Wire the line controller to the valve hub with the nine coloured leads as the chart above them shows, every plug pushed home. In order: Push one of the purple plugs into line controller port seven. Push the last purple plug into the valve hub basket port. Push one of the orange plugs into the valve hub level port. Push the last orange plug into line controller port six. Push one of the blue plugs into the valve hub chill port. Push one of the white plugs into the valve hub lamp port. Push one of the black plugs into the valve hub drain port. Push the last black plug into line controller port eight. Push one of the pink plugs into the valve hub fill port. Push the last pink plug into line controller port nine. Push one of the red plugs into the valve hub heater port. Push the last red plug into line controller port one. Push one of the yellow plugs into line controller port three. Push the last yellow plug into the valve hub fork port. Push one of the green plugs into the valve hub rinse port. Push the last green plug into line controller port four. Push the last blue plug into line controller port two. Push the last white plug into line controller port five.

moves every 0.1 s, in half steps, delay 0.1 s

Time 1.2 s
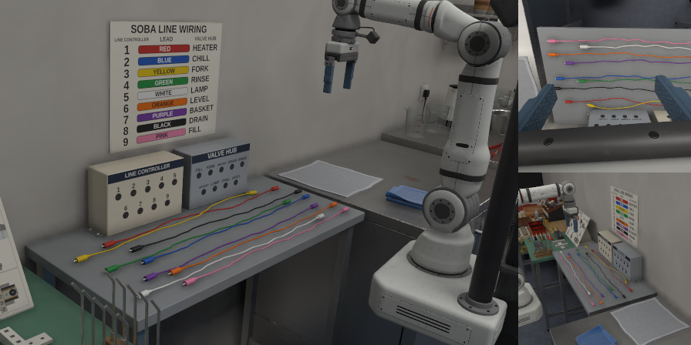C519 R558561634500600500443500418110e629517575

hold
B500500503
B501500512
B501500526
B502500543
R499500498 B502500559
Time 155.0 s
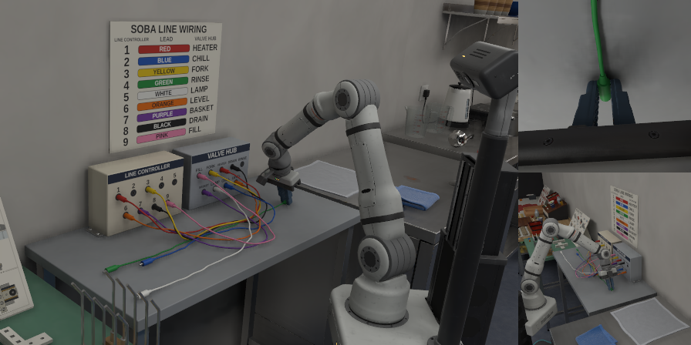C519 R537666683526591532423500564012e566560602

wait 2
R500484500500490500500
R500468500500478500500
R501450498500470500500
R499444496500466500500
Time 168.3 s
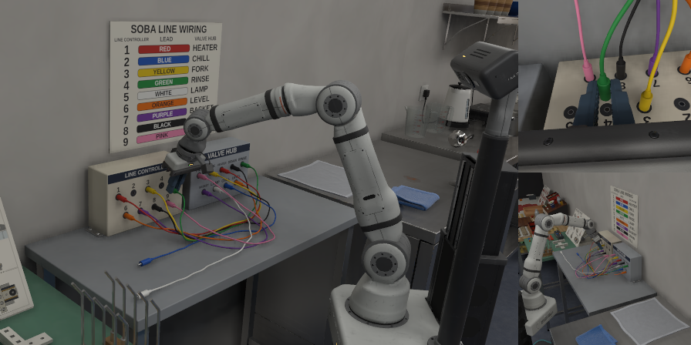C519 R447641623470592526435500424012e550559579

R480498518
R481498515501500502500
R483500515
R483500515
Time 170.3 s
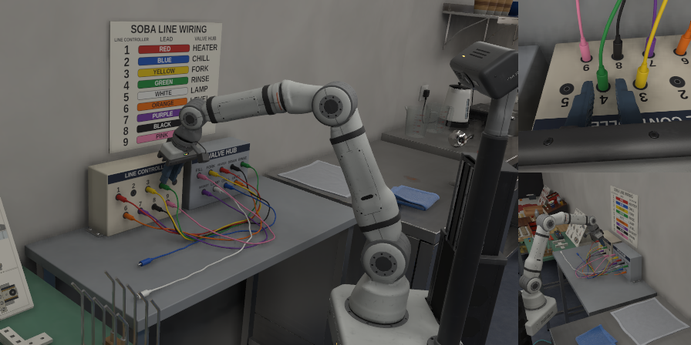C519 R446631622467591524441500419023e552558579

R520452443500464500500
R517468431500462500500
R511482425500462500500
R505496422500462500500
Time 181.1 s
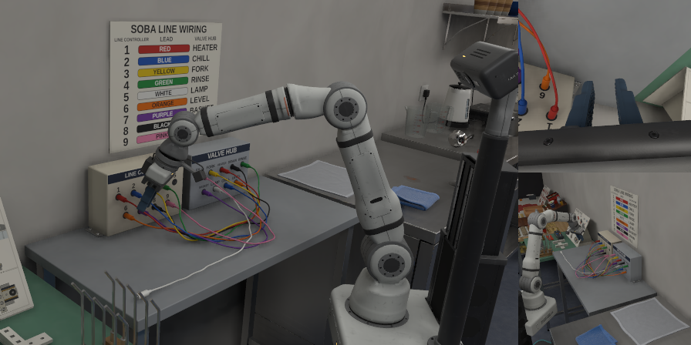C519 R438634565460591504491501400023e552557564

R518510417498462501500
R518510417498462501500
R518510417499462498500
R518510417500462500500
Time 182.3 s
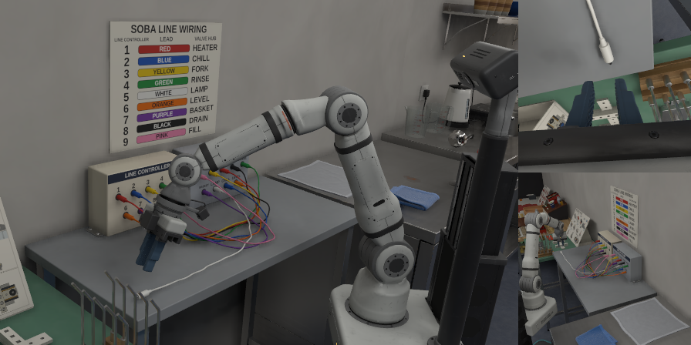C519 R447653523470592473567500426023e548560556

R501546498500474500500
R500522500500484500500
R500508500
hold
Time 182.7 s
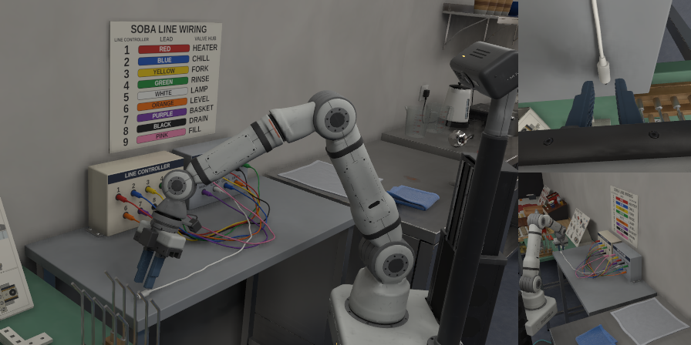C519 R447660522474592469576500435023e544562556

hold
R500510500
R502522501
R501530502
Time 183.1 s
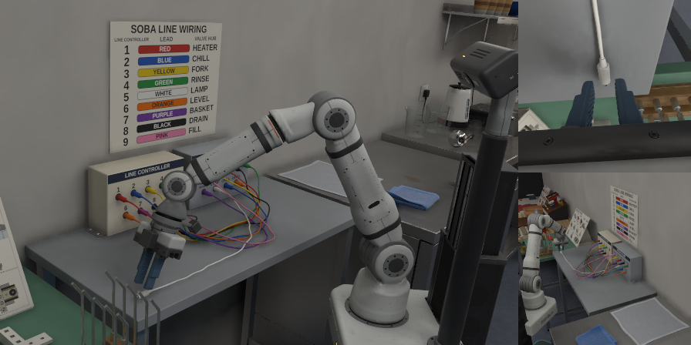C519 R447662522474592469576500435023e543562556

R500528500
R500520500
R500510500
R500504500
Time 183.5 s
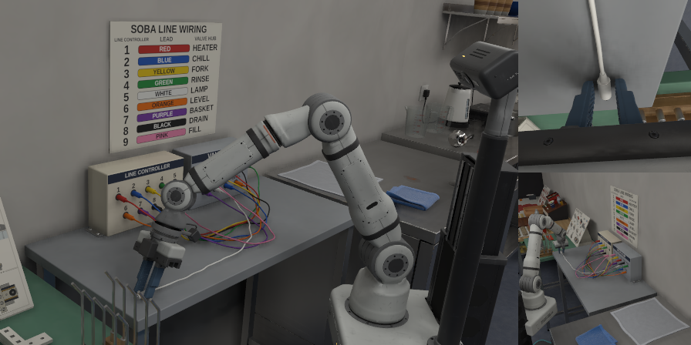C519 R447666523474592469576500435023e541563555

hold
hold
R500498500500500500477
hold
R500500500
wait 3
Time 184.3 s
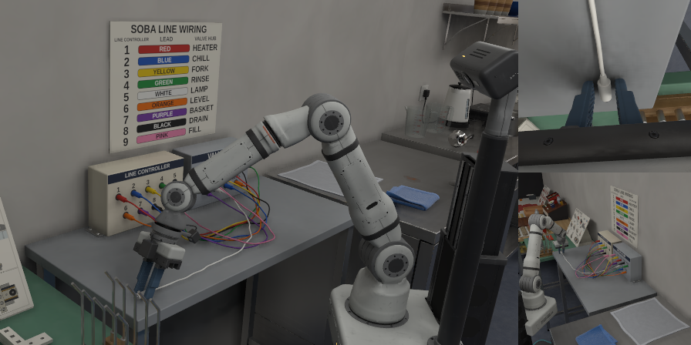C519 R447667522474592469576500435022e541563555

hold
hold
hold
hold
R502472508498510501500
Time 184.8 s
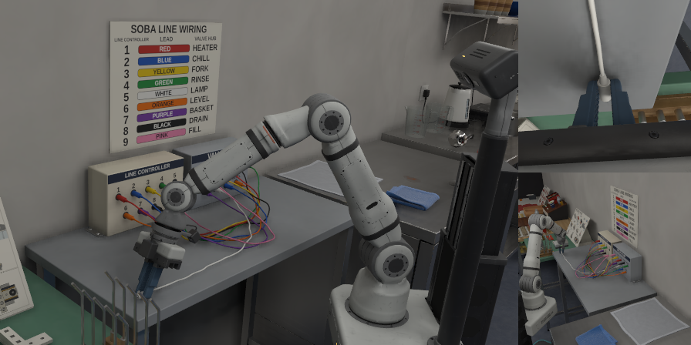C519 R447667522474592469576500435013e541563555

R504444515498522501500
R509420535500530500500
R514416552502534499500
R517416572500538500500
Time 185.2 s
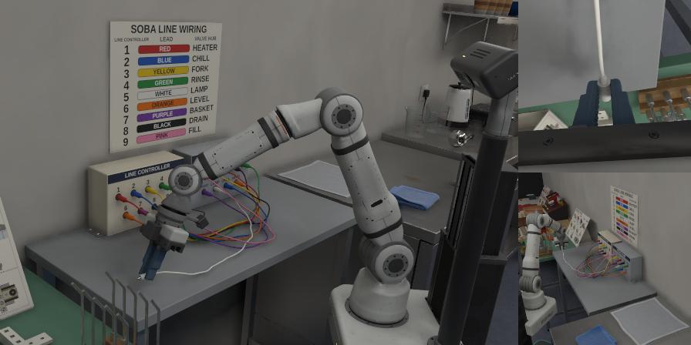C519 R449650531467591476559500419013e551558558

R520422584500538500500
R520432592500538500500
R521440596502538499500
R522446600502538499500
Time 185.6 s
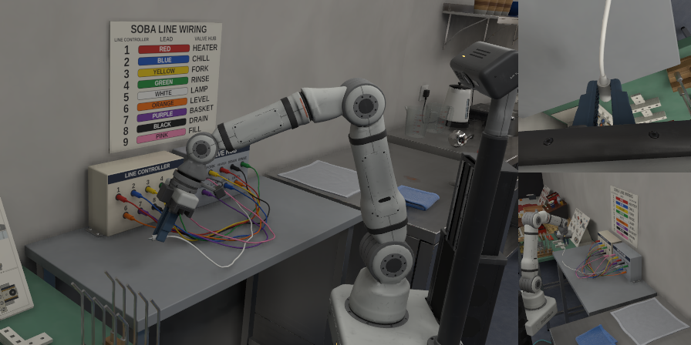C519 R453638548462591484538500408013e563553563

R522452602502538499500
R523462606499538498500
R524468609499538498500
R525478611502538499500
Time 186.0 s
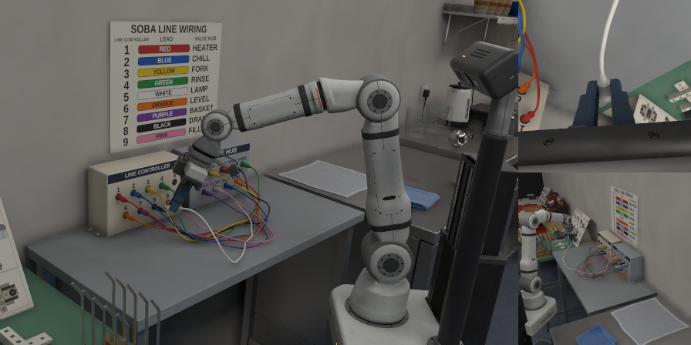C519 R458629570460591494511499401013e572551566

R525486613502538499500
R525496613502538499500
R523502614500540500500
R523508614500540500500
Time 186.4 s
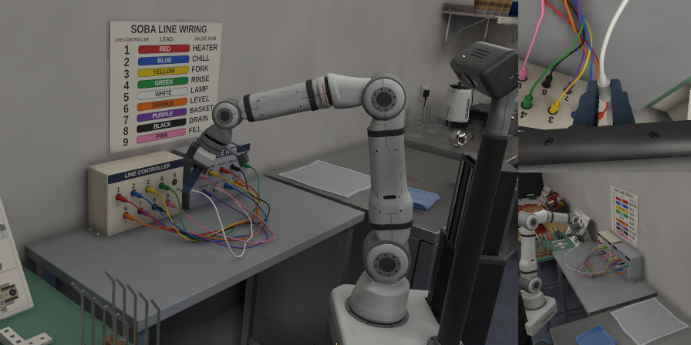C519 R463627593460591506484499401013e575551569

R521514614502538499500
R511524613502538499500
R497534608502538499500
R478544597500538500500
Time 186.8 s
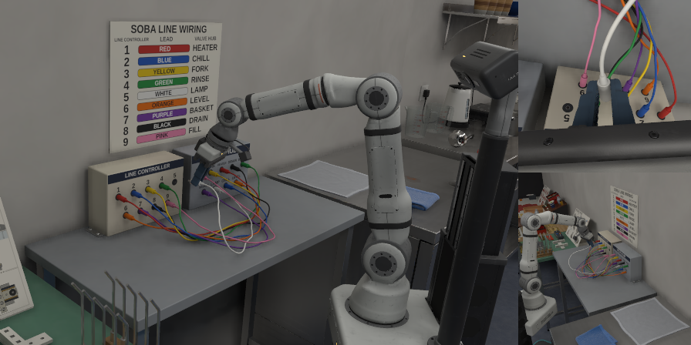C519 R465633619464591518454500411013e571552573

R463548582500538500500
R460544560502534499500
R467534540502526499500
R480518518500516500500
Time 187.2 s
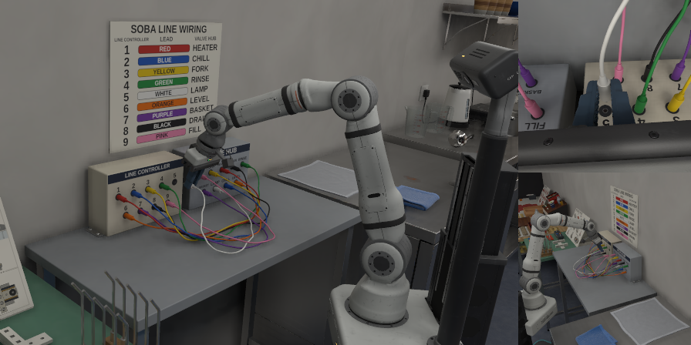C519 R459640630469592525437500422013e558556580

R491508506500506500500
hold
hold
R491500506501500502500
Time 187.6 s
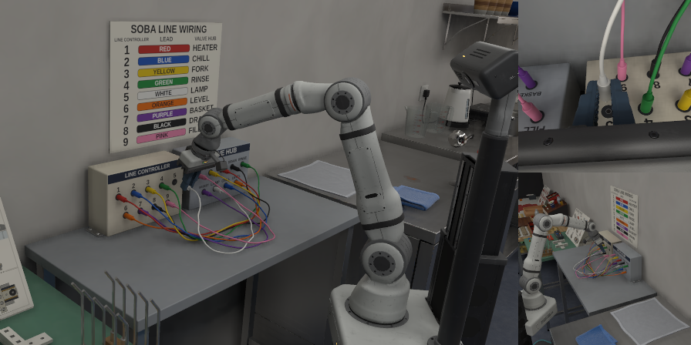C519 R457641631470592526435500424013e557557580

R483498515
R478500518
R480500518
R481500515502500501500
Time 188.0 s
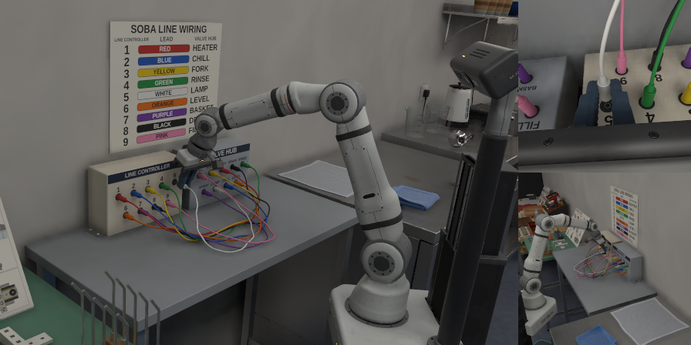C519 R453641634469591527435500424013e553558582

R483498515
R483498515
R480500518
R482500517
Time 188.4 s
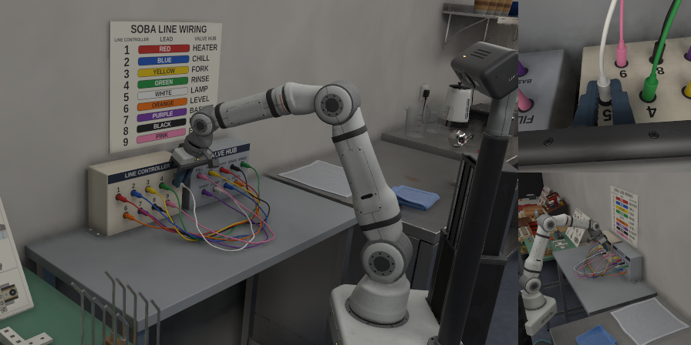C519 R451641636469591527435500424013e550560584

hold
R494500508
R497500505
hold
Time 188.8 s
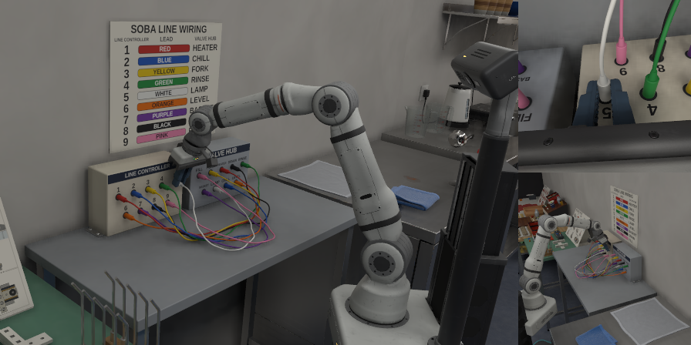C519 R451641636469591527435500424013e550560584

hold
R499500502501500502510
hold
R501500502
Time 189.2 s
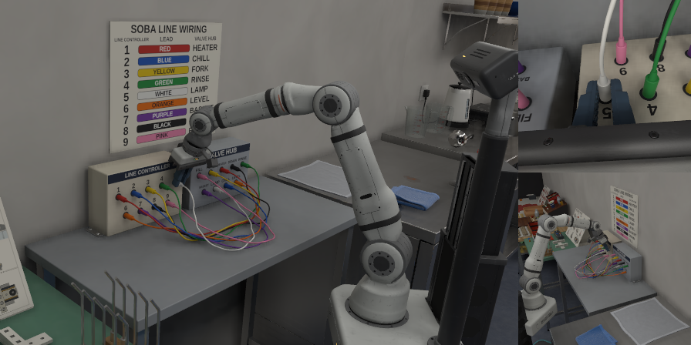C519 R451641636468591527435500424022e551560584

R503496497
R510476491
R517456485500500500537
R530436474
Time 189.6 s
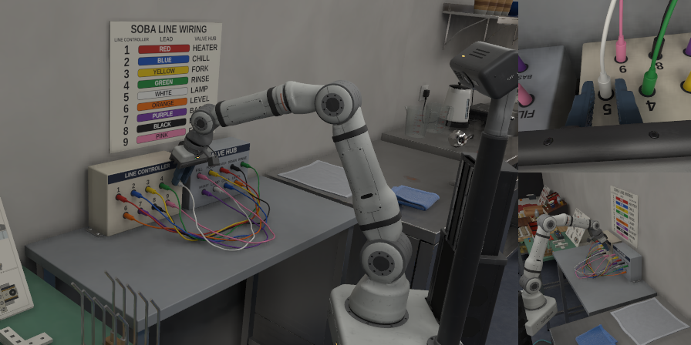C519 R452637635468591527435500424031e553558582

R544428462
R554428453
R559432449
R564438446
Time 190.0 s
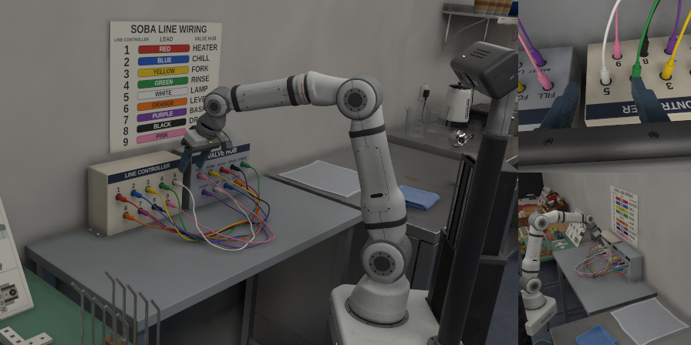C519 R464620625468591527435499424060e567553575

R568444443
R571450440
R571458440499500498500
R571466438
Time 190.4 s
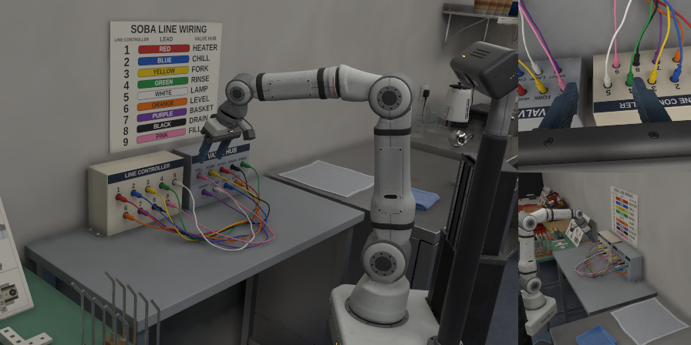C519 R477611614468591527435500424060e584549568

R567476441
R556486452
R541494467
R522498482
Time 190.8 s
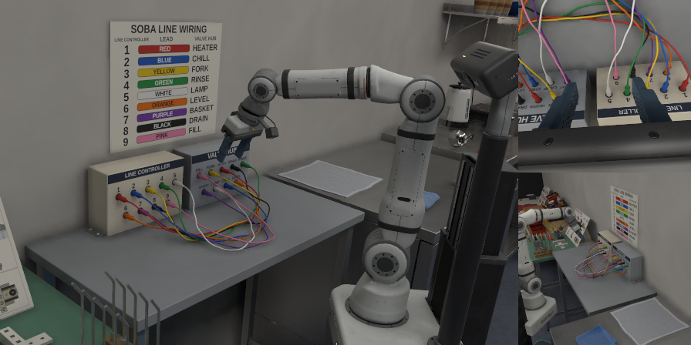C519 R489608604468591527435500424060e598549563

hold
hold
hold
hold
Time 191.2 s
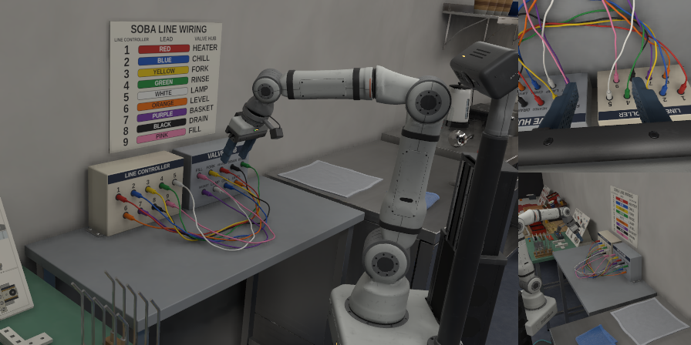C519 R490607603469591527435500424060e599549563

hold
hold
hold
hold
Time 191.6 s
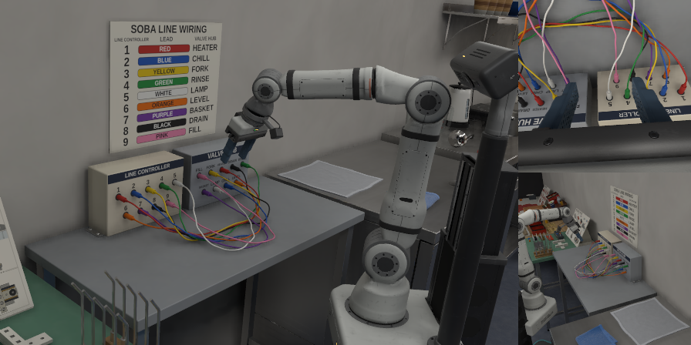C519 R490607603469591527435500424060e599549563

hold
hold
hold
hold
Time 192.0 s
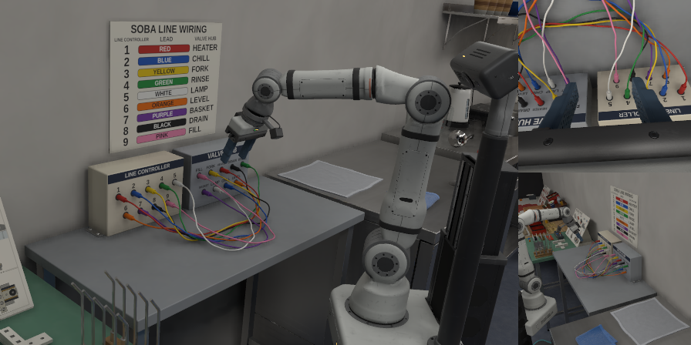C519 R490607603469591527435500424060e599549563

done
